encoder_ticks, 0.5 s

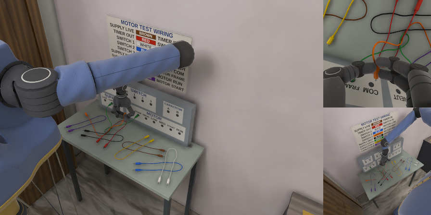R joints 92 35 -122 112 -55 -16 64, 677 -152 115, 12 6 -99, -16 99 4, 0, tips 0 -13 159, 15 6 159, -15 13 161. Torso joints 906. Camera -417 -861 1178, 73 30 -61, 40 -91 3
3091,2447,660,3322,1421,1866,2771,0,0,-13,159,15,6,159,-15,13,161,906

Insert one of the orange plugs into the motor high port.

3087,2533,639,3321,1412,1835,2874,0,0,3,148,15,-4,153,-15,-3,152,905
